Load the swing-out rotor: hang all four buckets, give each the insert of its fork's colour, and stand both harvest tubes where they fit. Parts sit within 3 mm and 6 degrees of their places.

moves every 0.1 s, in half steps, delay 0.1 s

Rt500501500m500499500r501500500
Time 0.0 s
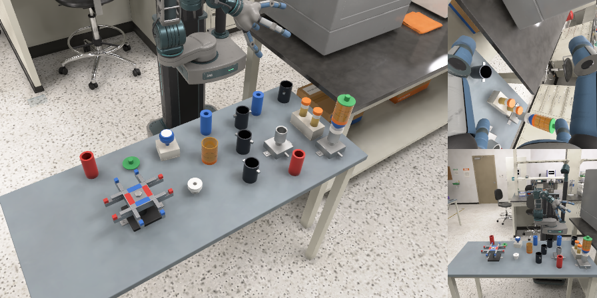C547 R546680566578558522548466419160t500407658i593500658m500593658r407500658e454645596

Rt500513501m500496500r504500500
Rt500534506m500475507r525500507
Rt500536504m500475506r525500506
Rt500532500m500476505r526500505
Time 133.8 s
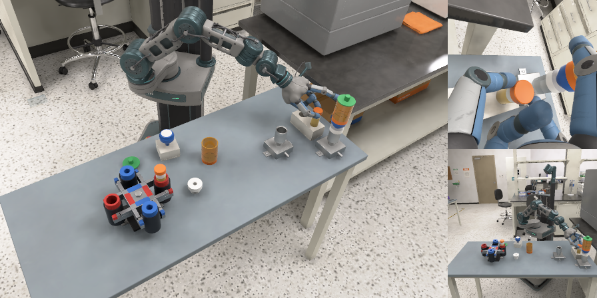C547 R592733521577561481476500403033t500475658i593500658m500526658r523500599e476668547

Rt500503500m500494499
Rt500504499m500493498
Rt500505498m500492497
Rt500506497m500491496
Rt500506497m500491495
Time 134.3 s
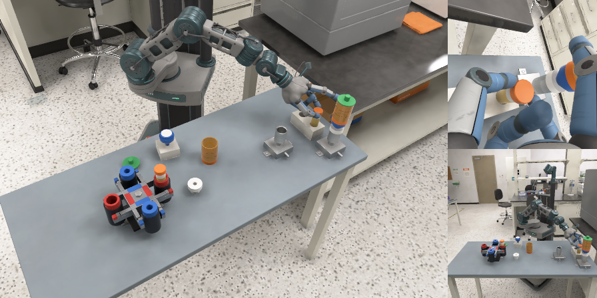C547 R592733521577561481476500403031t500475658i593500658m500525658r523500599e476668547

hold
hold
hold
R500482500
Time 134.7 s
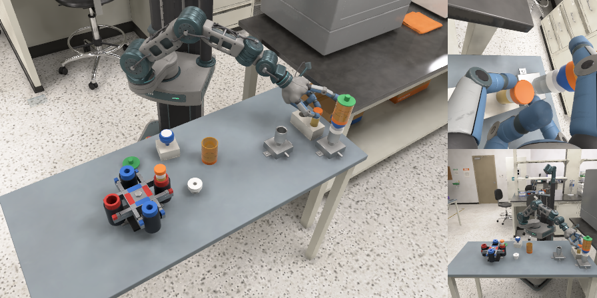C547 R592733521577561481476500403030t500476657i593500658m500525657r523500599e476668547

R500462500
R500440500
R498428499e486486503
R494414500499502502500
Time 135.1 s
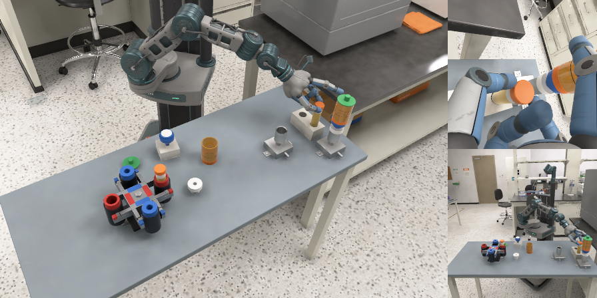C547 R592724520577561481476500403030t500476657i593500658m500525657r523500599e475666548

R486402496499506502500
R472398488500510500500
R458404480500512500500
R439416470500514500500
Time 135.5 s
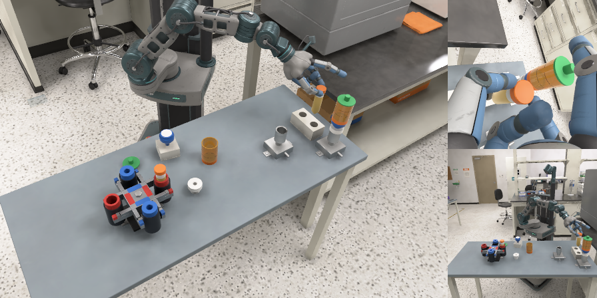C547 R588704519575562478472500404030t500476657i593500658m500525657r523500599e470660549

R425430467500514500500
R414446462500516500500
R407460459500516500500
R405472458500518500500
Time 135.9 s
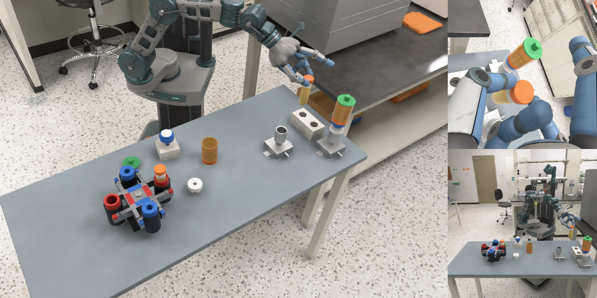C547 R572690511573561469461500408030t500476657i593500658m500525657r523500599e457653551

R404480455500520500500
R402488455501520503500
R400494454501520503500
R400498454500522500500
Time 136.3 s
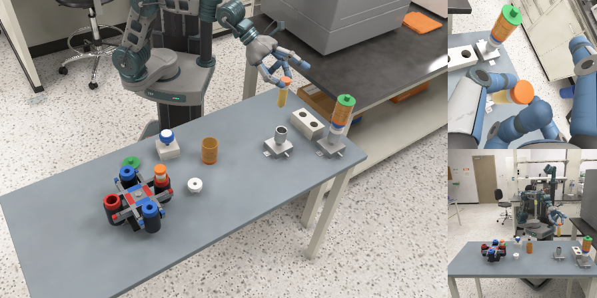C547 R551687501568562460449500414030t500476657i593500658m500525657r523500599e442649554

R403500453500522500500
R405500452499522502500
R404500449499522502500
R404500449500522500500
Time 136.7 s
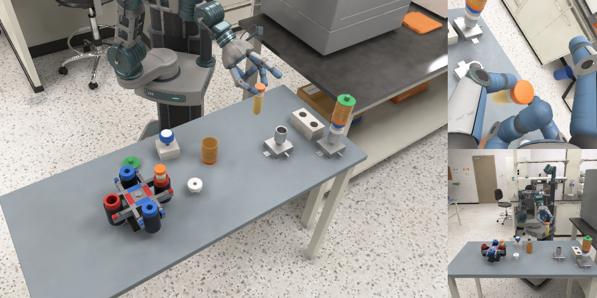C547 R530687491560561449436500423030t500476657i593500658m500525657r523500599e429647558

R404500445502524501500
R407500444502524501500
R409498443500524500500
R410500441500524500500
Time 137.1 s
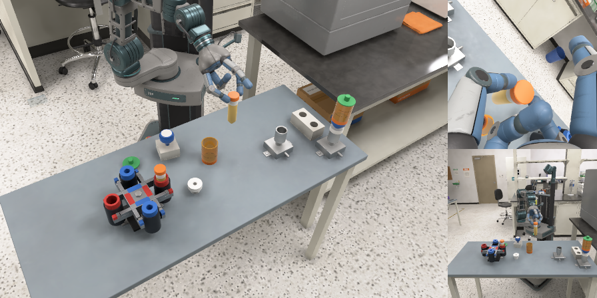C547 R510687479551561440424500435030t500476657i593500658m500525657r523500599e420645562

R411500439499524502500
R411500437499524502500
R412498435500522500500
R413498433500522500500
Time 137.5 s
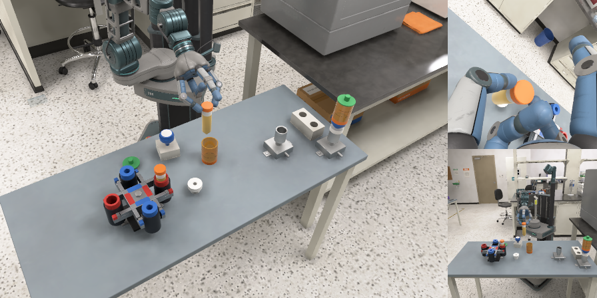C547 R490687466540562432414500449030t500476657i593500658m500525657r523500599e417645564

R416500432500522500500
R416500430500522500500
R417498429500522500500
R419500429499522502500
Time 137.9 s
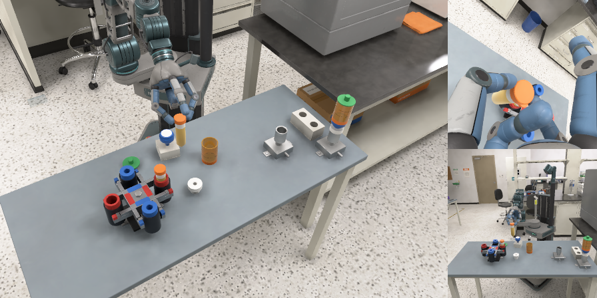C547 R472686451529562427407500463030t500476657i593500658m500525657r523500599e416646561

R420502427497520501500e501516466
R420502427498518499500
R417504429500518500500
R420506427500518500500
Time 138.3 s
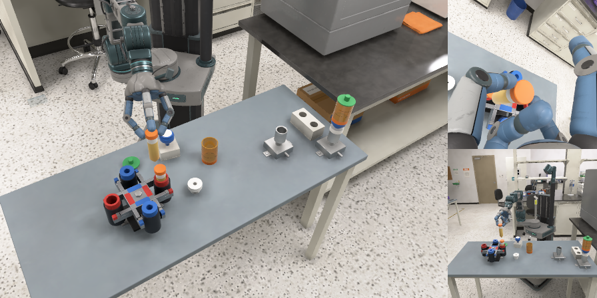C547 R454687436518562424403500477030t500476657i593500658m500525657r523500599e416649553

R424512427498516499500
R423516431498514499500
R427520435497512501500
R441528445497510501500
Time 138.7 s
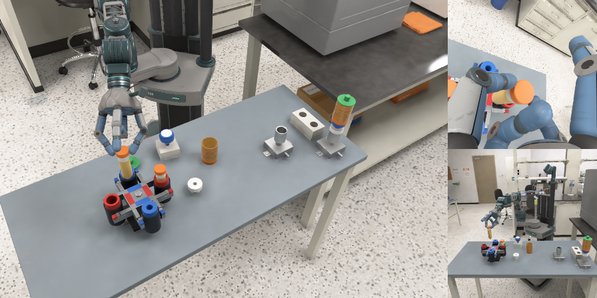C547 R438690421510562422401500488030t500476657i593500658m500525657r523500599e416652543

R452532458500508500500
R470534474500504500500
R485532485
R493520495
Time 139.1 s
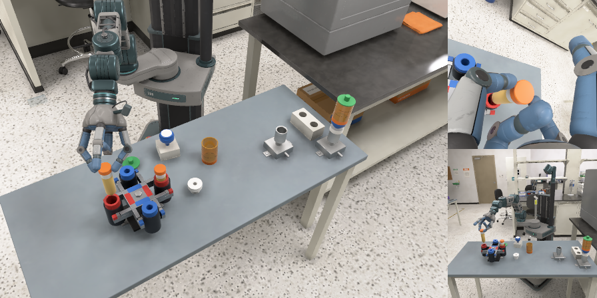C547 R429697413506562422400500492030t500476657i593500658m500525657r523500599e414656535

hold
hold
hold
hold
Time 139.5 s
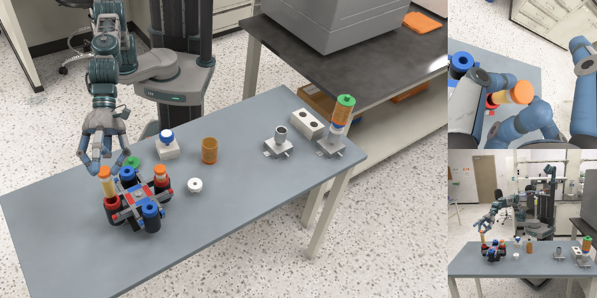C547 R428698412506562422400500492030t500476657i593500658m500525657r523500599e414657535

R501508503498500499500
R501516503
R499522502
R499528502
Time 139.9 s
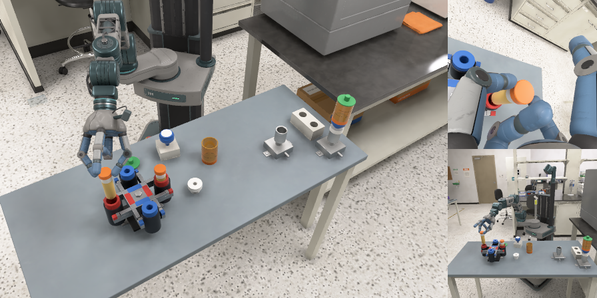C547 R428700412506561421400500492030t500476657i593500658m500525657r523500599e414657535

R502534501
R502538501
R500542500
R498542499e497516492
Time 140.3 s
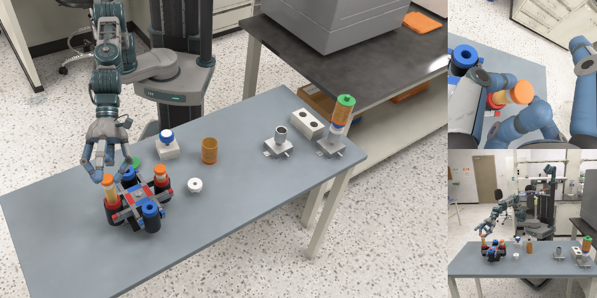C547 R429708413506561421400500492030t500476657i593500658m500525657r523500599e414658535

R500542500
R499536502
R500532500
R500526500
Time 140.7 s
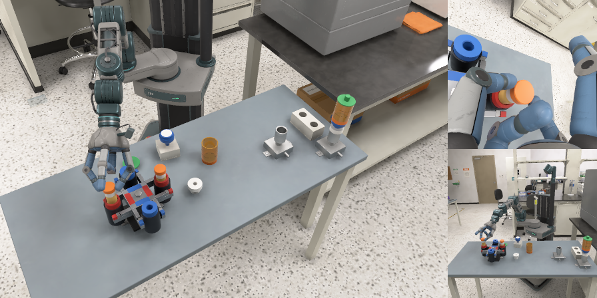C547 R428716413506561421400500492030t500476657i593500658m500525657r523500599e413660534

R500520500
R500514500
R499508502
hold
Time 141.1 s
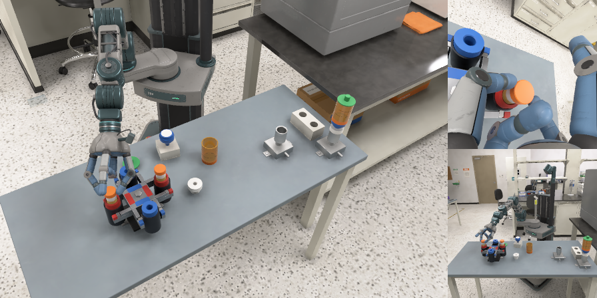C547 R428721412506561421400500492030t500476657i593500658m500525657r523500599e413661533

R500500500
hold
hold
hold
Rt500486500m500513500
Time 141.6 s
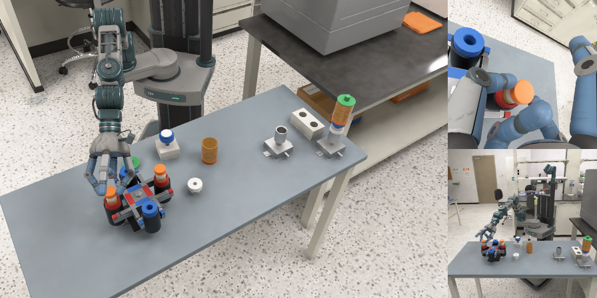C547 R428721413506561421400500492030t500476657i593500658m500525657r523500599e413662532

Rt500480498m500510498
Rt500482497m500510498
Rt500484499m500515500
Rt500494502m500512502
